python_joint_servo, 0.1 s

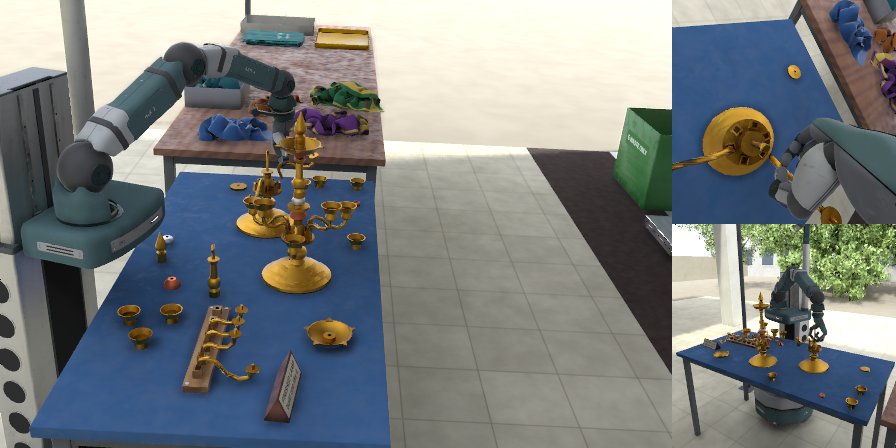R joints -71 52 61 58 -54, 285 591 181, 38 -39 -84, -42 74 -53, 0, tips 18 35 106, 19 53 109, 6 45 63. Torso joints 582. Base. Camera 1007 -1254 931, -26 87 -42, 95 31 4
arm.servo_j([-1.236, 0.907, 1.071, 1.021, -0.934])
arm.gripper.move(0.000)
arm.move_thumb(0.018, 0.035, 0.106)
arm.move_index(0.019, 0.053, 0.109)
arm.move_middle(0.006, 0.045, 0.063)
torso.move(0.582)
base.move(0.000, 0.000, 0.000)

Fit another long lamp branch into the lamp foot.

arm.servo_j([-1.236, 0.915, 1.055, 1.037, -0.939])
arm.move_thumb(0.021, 0.048, 0.099)
arm.move_index(0.022, 0.038, 0.098)
